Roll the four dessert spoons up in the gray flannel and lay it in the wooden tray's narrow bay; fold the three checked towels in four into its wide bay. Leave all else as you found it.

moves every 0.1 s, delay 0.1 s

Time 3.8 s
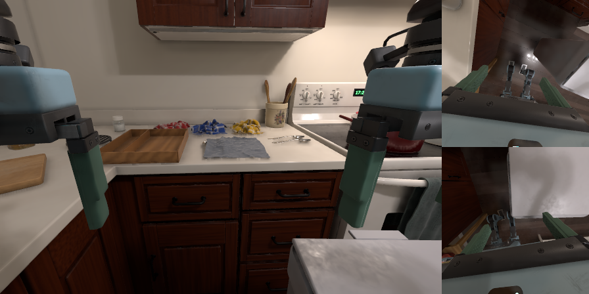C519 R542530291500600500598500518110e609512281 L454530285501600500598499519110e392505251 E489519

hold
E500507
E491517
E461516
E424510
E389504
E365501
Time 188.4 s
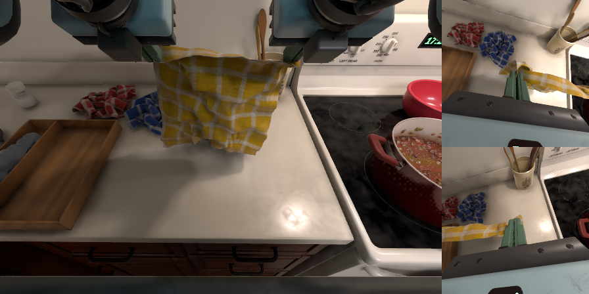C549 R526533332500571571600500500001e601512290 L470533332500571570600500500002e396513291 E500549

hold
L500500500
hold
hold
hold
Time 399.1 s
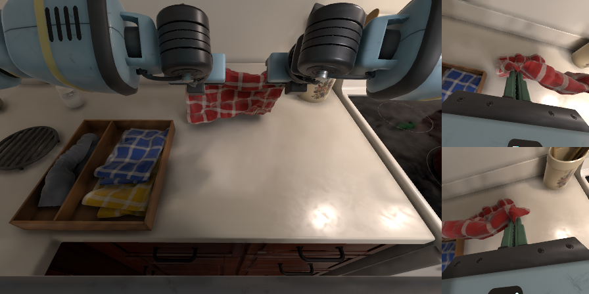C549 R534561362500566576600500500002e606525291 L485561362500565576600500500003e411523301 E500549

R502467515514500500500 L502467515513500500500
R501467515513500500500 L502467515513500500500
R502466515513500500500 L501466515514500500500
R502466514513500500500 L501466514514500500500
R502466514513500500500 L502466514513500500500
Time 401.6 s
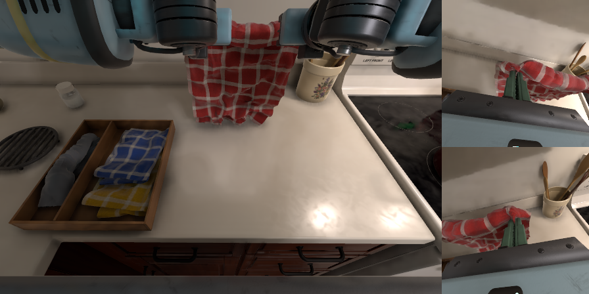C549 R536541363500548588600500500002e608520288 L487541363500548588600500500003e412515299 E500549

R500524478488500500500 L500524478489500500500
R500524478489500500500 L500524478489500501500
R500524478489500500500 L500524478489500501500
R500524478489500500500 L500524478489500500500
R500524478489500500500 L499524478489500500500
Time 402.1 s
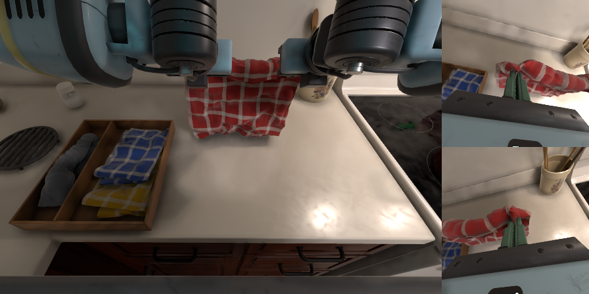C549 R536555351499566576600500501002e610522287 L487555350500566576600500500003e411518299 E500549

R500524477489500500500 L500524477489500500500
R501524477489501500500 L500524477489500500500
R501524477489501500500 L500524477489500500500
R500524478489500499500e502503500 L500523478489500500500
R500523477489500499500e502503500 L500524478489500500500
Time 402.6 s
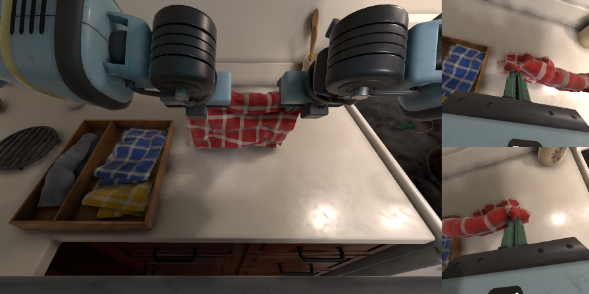C549 R536568338500580560600500500002e612525287 L487568338500580560600500500003e410523301 E500549

R500523477489500500500e502505500 L500524478490500500500
R500525477489500500500 L500525476489500500500
R500523478490500500500 L500522477489500500500
R500523477489500500500 L500523477489500500500
R500523477489500500500 L500523477490500500500
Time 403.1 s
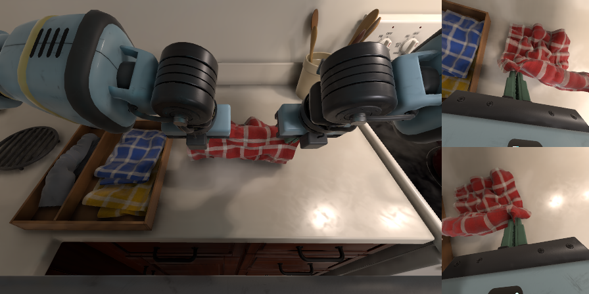C549 R536580327500589545600500501002e612528287 L487580326500589545600500500003e410528302 E500549

R500522477490501500500 L500523477490500500500
R500523477491500500500 L500522477490500500500
R500523477491500500500 L500522477491500500500
R500523476490500500500 L500523476491500501500
R500522476491500500500e500507501 L500522477491500501500
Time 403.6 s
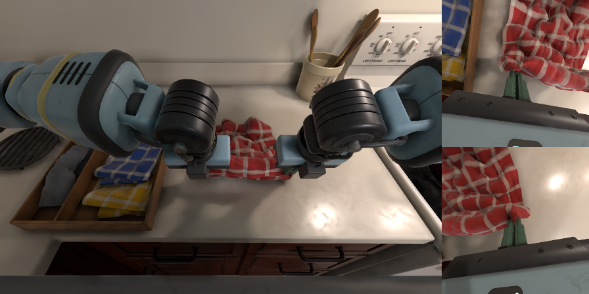C549 R536593314500596527600500500002e613534288 L487593313500596528600500500003e411535303 E500549

R501521477491500500500 L500522477491500500500
R500521477491500500500 L500522477491500499500
R500522477491501500500 L500522477491500500500
R500522477492501500500 L499522477491500500500e501513500
R500522477492500500500 L500522476491500500500
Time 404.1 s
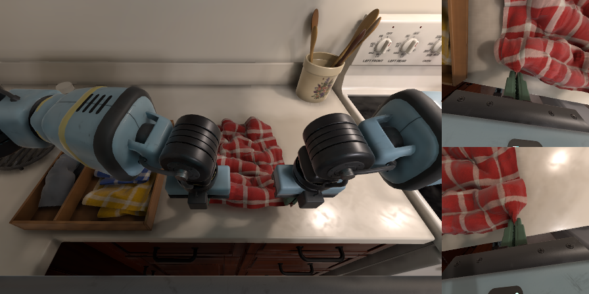C549 R537605300500599510600500500002e613539289 L487605300500599511600500500003e411544304 E500549

R500521478492500500500 L500521478492500500500
R500518483494500500500 L500518484494500500500
R500513490497500500500 L500513491
R500507496 L500507495499500500500
hold
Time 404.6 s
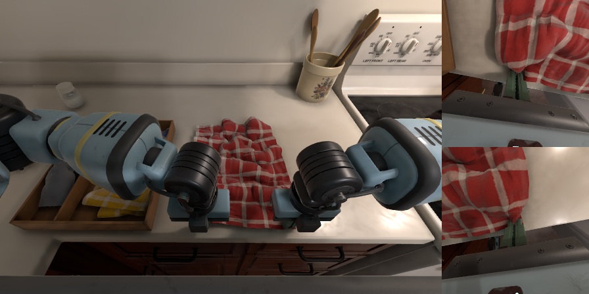C549 R536614292500600500600500500002e613546289 L487614291500600500600500500003e412551304 E500549

hold
hold
hold
hold
R501501500500500500510 L499501500500500500505
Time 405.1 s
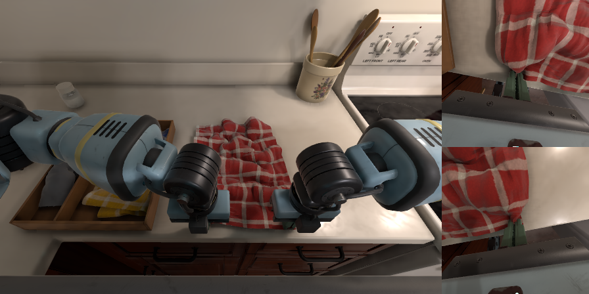C549 R536614292500600500600500500002e613546289 L487614291500600500600500500003e412551304 E500549

R503501500500500500506 L497501500
R504501500500500500503 L496501501500500500509
R504501500 L495501501
R505501500499500500511 L495501501500500500515
R505501501 L496501500
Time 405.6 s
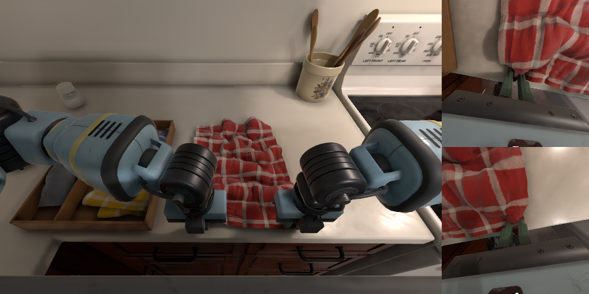C549 R538614291500600500600500500018e614546288 L486614291500600500600500500018e410551303 E500549

R505501501500500500506 L496501500500500501506
R505501501 L495501501
R504501500500500500506 L495501501500500500506
R504501500 L495501501
R505501500500500499506 L496501500500500500506
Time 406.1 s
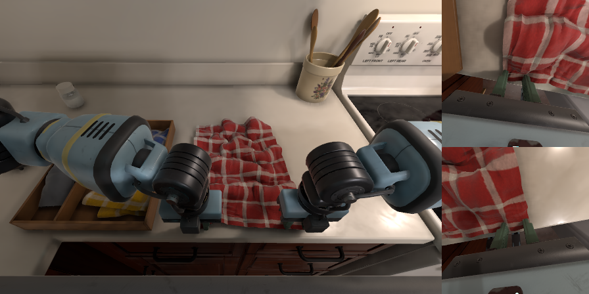C549 R540614292499600500600501500030e617546285 L483614291500600500600500500030e408551302 E500549

R505501500 L496501500
R505501501500500500506 L495501501500500501506
R505501501 L495501501
L496501501
hold
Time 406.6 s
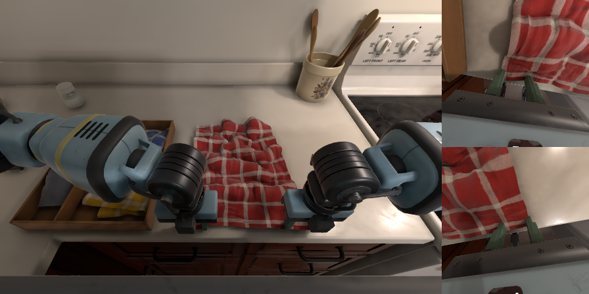C549 R542614292500600500600500500041e618546284 L481614291500600500600500500042e406551302 E500549

R501501500 L499501501500500500500
hold
hold
R501492502500502499500 L499492502500497500500
R502482504500505499500 L498483503500494500500
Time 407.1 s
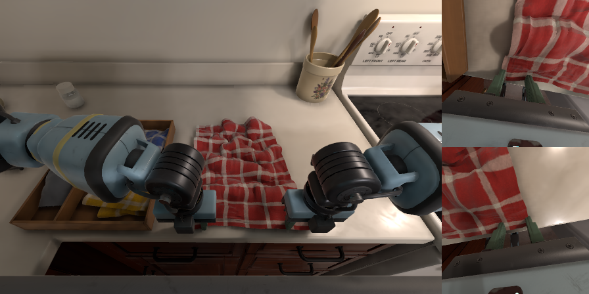C549 R543613292500600500600500499042e618546284 L481613291500600500600500502042e405550301 E500549

R503477507501509500500 L497477507500490500500
R504478510500513500500 L496478511500487501500
R504485516500516500500 L495485516500484501500
R505492519500518500500 L495493518500483500500
R505495520500518500500 L495496519500482500500
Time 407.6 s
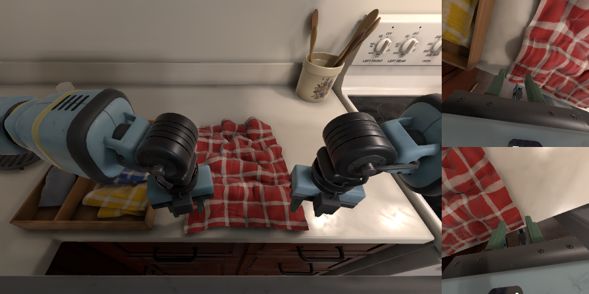C549 R545604299500600500596500473042e620541282 L479604298500600500596500527042e402545300 E500549

R505496520500518500500 L495495520500482500500
R505496520500518500500 L495495520500482500500
R504496520500518500500e498495502 L495496519500482500500
R504496519500518500500 L494496519500482500500
R505495519500518500500 L494496520501482500500
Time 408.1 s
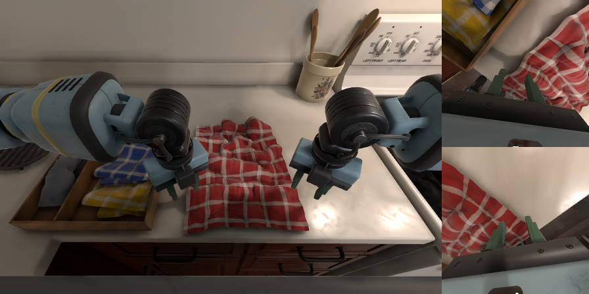C549 R547601308500600500583500445042e620540282 L476602308500600499583501556042e400544299 E500549

R505495520501517499500 L495495519501482500500e498494499
R505496520500518499500 L495495519500482500500e499494499
R505496519500518500500 L495496519500482500500
R505496519500518500500 L495496519500482500500
R505496520500518500500 L495496519500482500500
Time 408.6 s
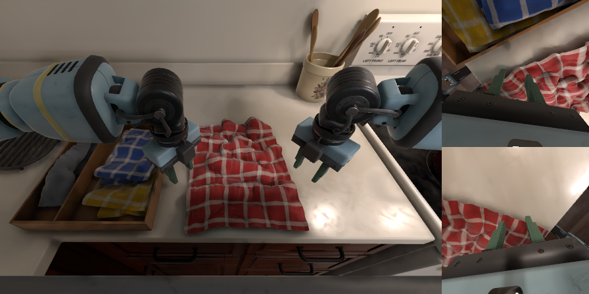C549 R551599320500600499556499417042e618539284 L472599320500600499555500583042e399542299 E500549

R504495520501518500500 L495495520500482500500
R504495520501518500500 L494495520500482500500
R505496520500518500500 L494496519501483500500
R505496520500518500500 L495496519501483500500
R504496518500517500500 L495496519500483500500
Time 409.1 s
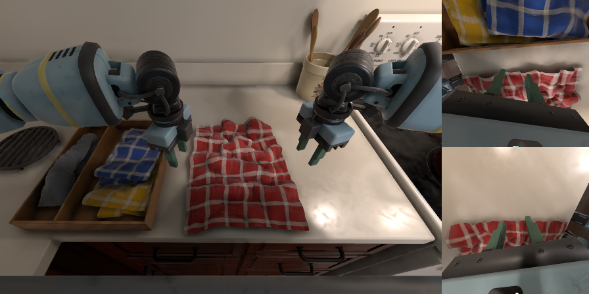C549 R553596332500600499524499403042e615538286 L469596330500600500524500597042e399541299 E500549

R504496515500513500500 L496496515500486500500
R503497511500510500500 L497497510500490500500
R501499505 L498499505500495500500
R500500502
R500500500501500500500
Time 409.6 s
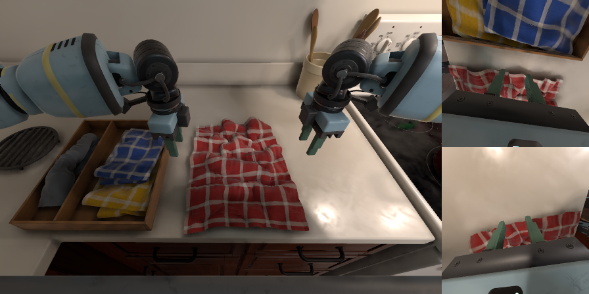C549 R554595336500600499509499400042e614538288 L468595335500600500508500600042e400541299 E500549

hold
R500500500
R499500501500500500503 L501500501
R495502506 L504502507500499500500
R491504513500501500506e487498510 L507504513500498500509
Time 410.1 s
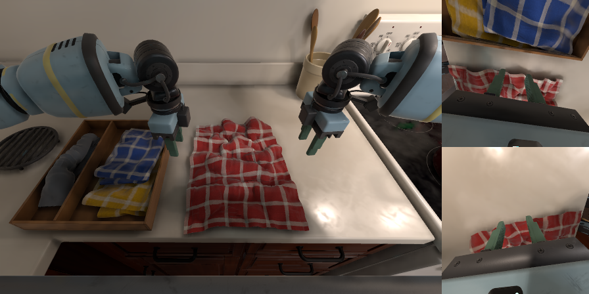C549 R553595338500600500509500400045e613538289 L468595337500600500508500600042e401541300 E500549

R486507521500502500500 L511507521500498500500
R482508527500503500507 L514508528500498500509
R480509529500503500500 L516509530500497500500
R479508529500503500507 L516508530501497500507
R480508528500503500500 L515508529501497500500
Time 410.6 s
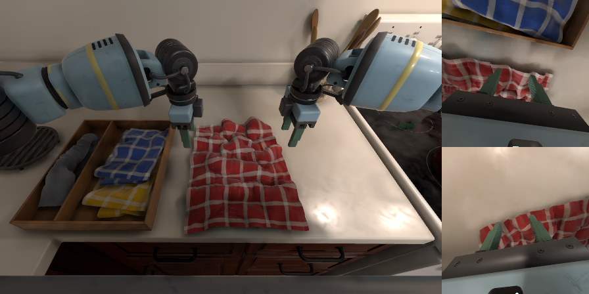C549 R545599350500600499504499400064e602539296 L475599349500600499503501600064e412543304 E500549

R480508527501503500503 L515507528500497500503
R484506523 L513506523
R489504517501501500500 L509504517501499500500
R494502508 L504502509
hold
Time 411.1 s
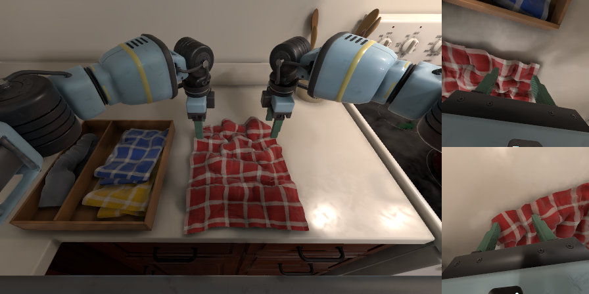C549 R536603362500600500501500400067e585542303 L481603362500600499500501600068e428545307 E500549

R501500500500500500500
R501500500
hold
hold
R500504500 L500504500
R500508500 L501508500
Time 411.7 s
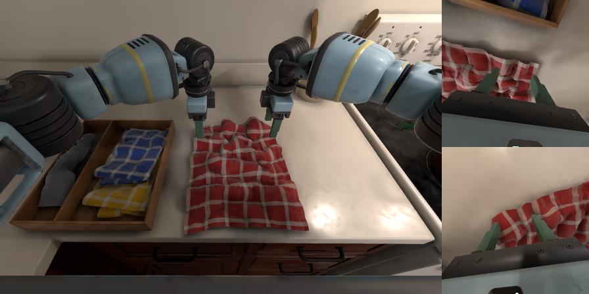C549 R536603362500600500501500400067e586542303 L481603362500600500500500600068e428545307 E500549

R500514500 L501514500
R500516500 L500516500
R500518500 L500518500
R500517500 L500517500
R500514501 L500515500
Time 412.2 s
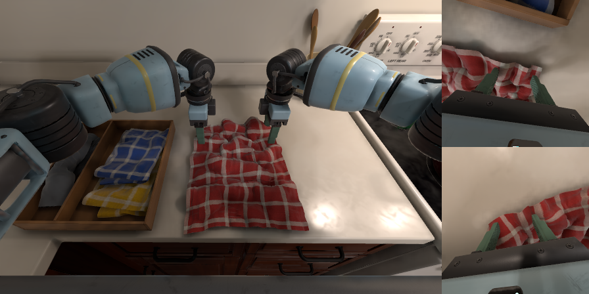C549 R536610362500600500501500400067e585546303 L482610362500600500500500600068e429549307 E500549

R500510500 L500510501
R500505500 L500505500
hold
hold
hold
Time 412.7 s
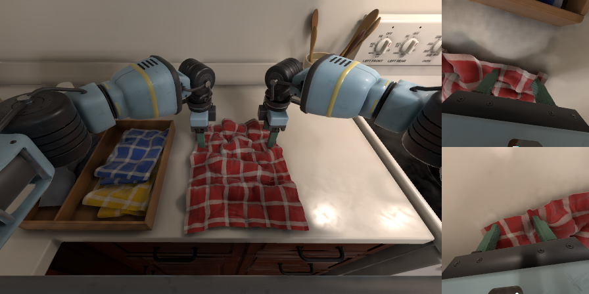C549 R536615362500600500501500400067e585548303 L482615362500600500500500600068e429551307 E500549

R500501500
L500502500
R500502500
L500503500
hold
R500502500
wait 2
R501502501499500500506 L499503500500500500506
R502502502 L498502502
R503503503500500500507 L496502503499500500509
R504503503 L496503504
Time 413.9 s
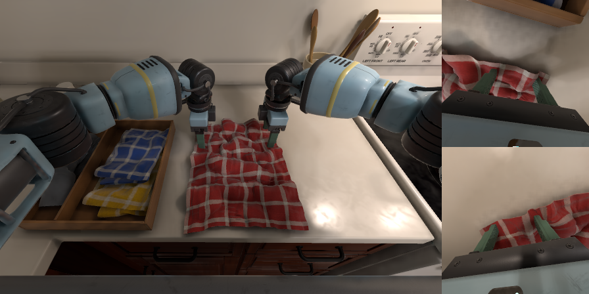C549 R537615363500600500501500400073e585548304 L481615363500600500500500600074e429552307 E500549

R504502503499500500506 L496503504500499500505
R504502504 L496503504
R503503504500500500505 L496502504500500500506
R503503504 L496503504
R504503503499500499506 L496503504499500500506
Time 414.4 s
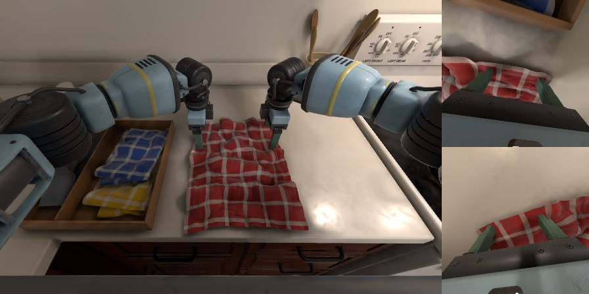C549 R538615364500600500501500400089e585548304 L480615364500600500499500600089e429552307 E500549

R504503503 L496503504
R504503504500500500505 L496503503500500500505
R504503504 L496503503
R504503503 L497503503
L498503502
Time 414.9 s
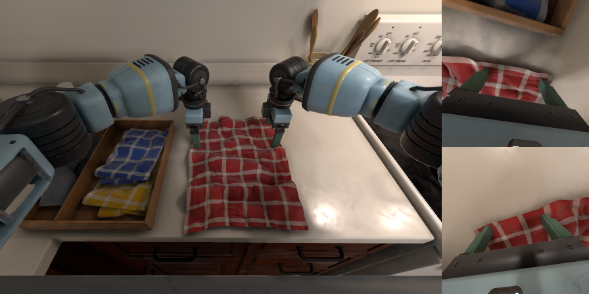C549 R540615366500600500501500400099e584549304 L478615366500600500499500600100e429552307 E500549

hold
hold
R501494500 L499494501
R501485500499500500497 L499485500499500501497
R500475496 L500476496
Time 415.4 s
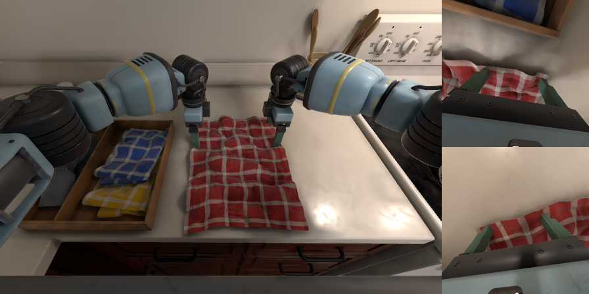C549 R541612366500600500501500400099e585547303 L477612366500600500499500600097e429550306 E500549

R500474488500501500493 L501474488500500500495
R501483476 L501483476
R502494466499500500495 L502493465500500500495
R502499463 L502499461
R502499462500500500495 L502499460500500500496
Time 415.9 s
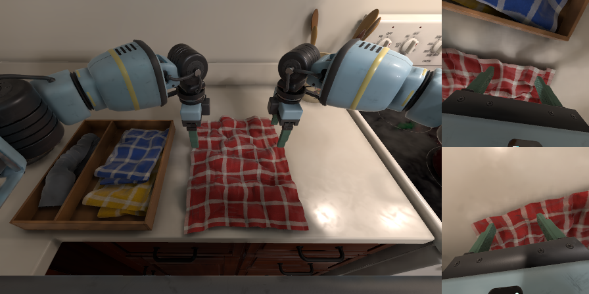C549 R541604352500600500500500400087e596543299 L478604352500600500500500600087e417546305 E500549

R502499461 L503499460
R502499461499500500495 L503499460499500500495
R502499461 L503499460
R501500461499500500495 L502500460499500500495
R501500461e516496489 L502500459
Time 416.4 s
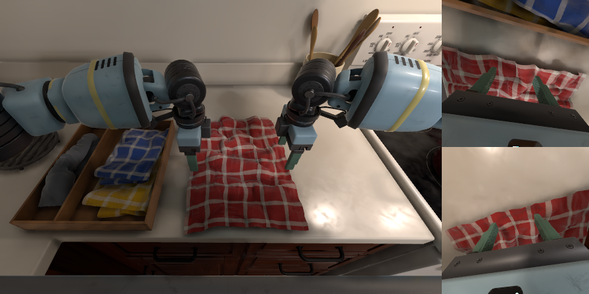C549 R542603331500600500500500400072e608542292 L480603329500600500500500600073e408546303 E500549

R502499463 L503499461
R501499470 L502499469
R501499479 L501499479
R500500489 L501500489
R500501497499500500497 L501501497499500500497
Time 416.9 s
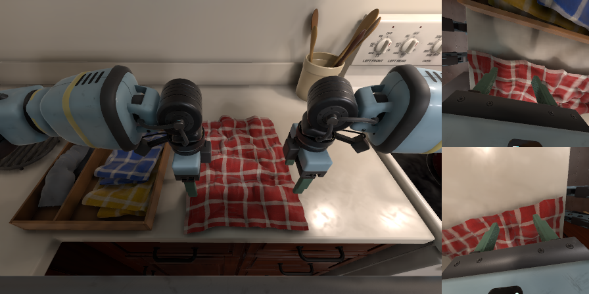C549 R542602316500600500500500400072e614541288 L481602315500600500499500600073e405546302 E500549

hold
hold
hold
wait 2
R500504500 L500504500
R500508500500500500503 L500509499500500500503
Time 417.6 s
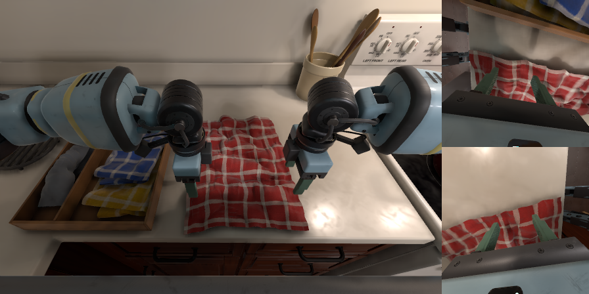C549 R543603316500600499500499400069e614541288 L481603315500600499499501600070e406547302 E500549

R500514500 L500514498
R500517501 L500517498500500500503
R500519500 L500519498e501506500
R500518500 L500518498
R500515500 L500513498
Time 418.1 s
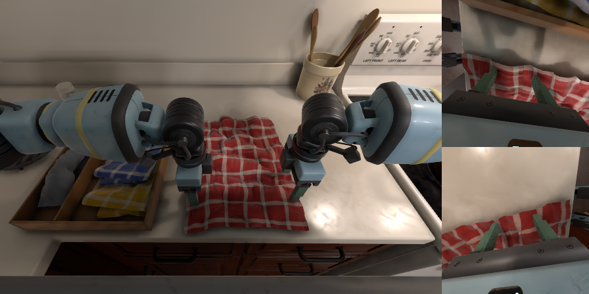C549 R542612316500600499500499400072e613546288 L481612313500600499499501600073e406550302 E500549

R500510500501500500503 L500510498
R500505500 L500506500
R500503499500500500497
hold
hold
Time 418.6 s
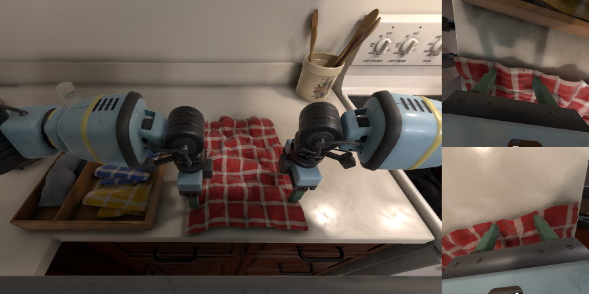C549 R542614317500600500500500400072e613547289 L481614313500600500499500600073e406552302 E500549

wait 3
R500502500499500500503 L500502500
hold
hold
R501502500499500500497
hold
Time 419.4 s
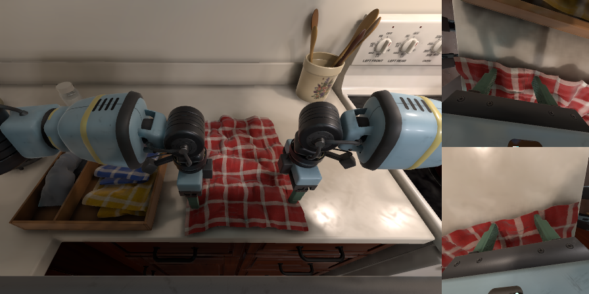C549 R542614317500600500500500400074e613547289 L481614313500600500499500600073e406552302 E500549

hold
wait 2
L500502500500500500500
R500502499499500500503
L500503500500500500500
R500503500
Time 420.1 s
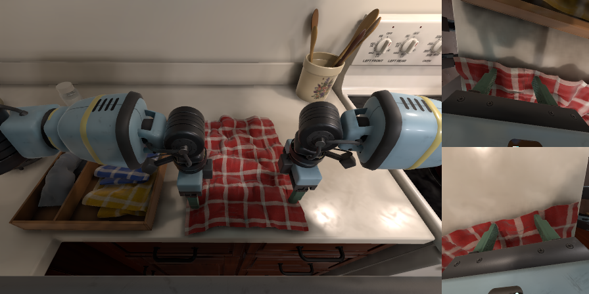C549 R542614317500600500500500400075e613547289 L481614313500600500499500600073e406552302 E500549

R500503500499500500497
hold
hold
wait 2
R501503499500500500500
R501502499500500500503 L500502500
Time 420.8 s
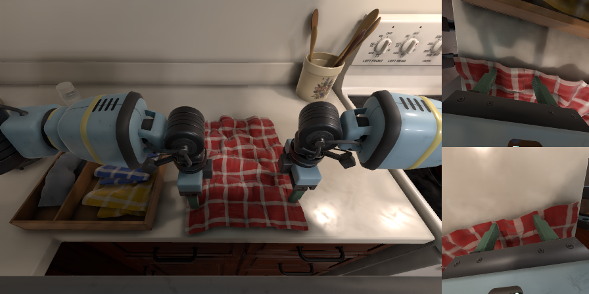C549 R542614317500600501500501400072e613547288 L481614313500600500499500600073e406552302 E500549

R501502499500500500500
hold
R500502500500500500497
hold
hold
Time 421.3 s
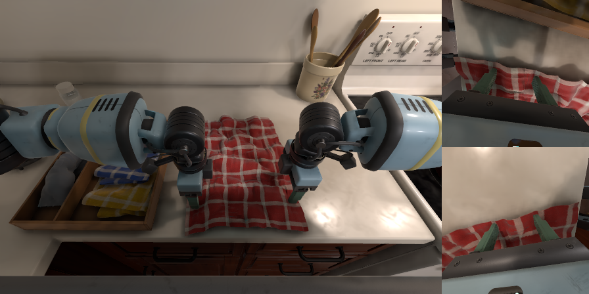C549 R542614316500600501500501400072e613547288 L481614313500600500499500600073e406552302 E500549

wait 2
R501502500500500500508 L500502500500500500506
L499503500
R502503501500500500513 L498503501500500500510
R502502501
R502502501500500500505 L498502501500500500505
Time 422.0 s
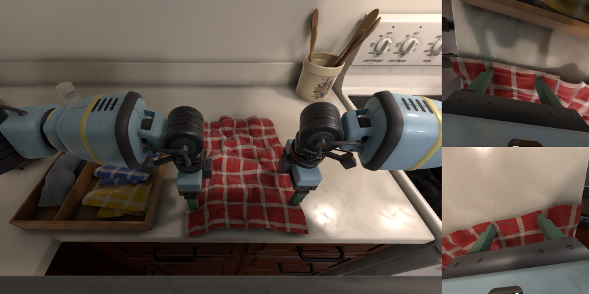C549 R543614317500600501500501400085e614547288 L481614313500600500499500600085e406552302 E500549

R502502502
R502502501500500499506 L498503501500500500506
R503503501 L498503501
hold
L498502500
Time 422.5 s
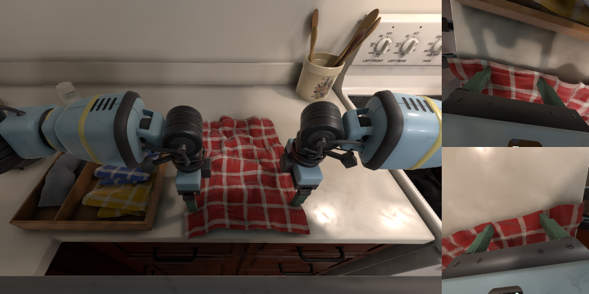C549 R544614317500600501500501400096e614547288 L480614314500600500499500600096e405552301 E500549

hold
hold
hold
R501496500500499500497 L499496501500500500497
R501489500500499500495 L499489501500500500495
R500481502 L500481502
